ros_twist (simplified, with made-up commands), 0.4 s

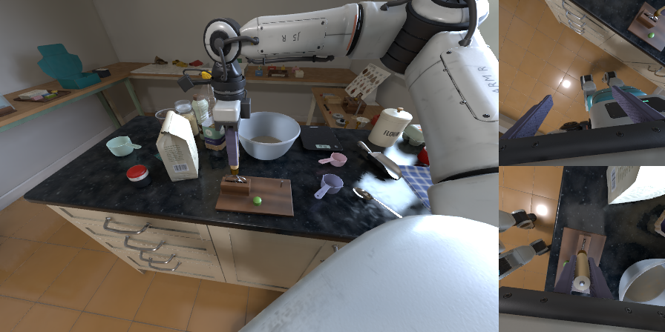R 469 -199 1060, 0 0 -100, 82 -57 0, 24. L 251 174 1312, 0 0 -100, 0 -100 0, 128. Base. Head -32 42. Camera 141 -44 1350, 63 -39 -67, -53 -85 0

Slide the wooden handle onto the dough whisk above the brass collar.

right_twist: {linear: {x: 0.000, y: 0.000, z: -0.010}, angular: {x: 0.00, y: 0.00, z: 0.00}}
right_gripper: {position: 0.052}
left_twist: {linear: {x: 0.000, y: 0.000, z: 0.000}, angular: {x: 0.00, y: 0.00, z: 0.00}}
left_gripper: {position: 0.128}
cmd_vel: {linear: {x: 0.000, y: 0.000}, angular: {z: 0.000}}
head: {pan: 0.00, tilt: 0.00}
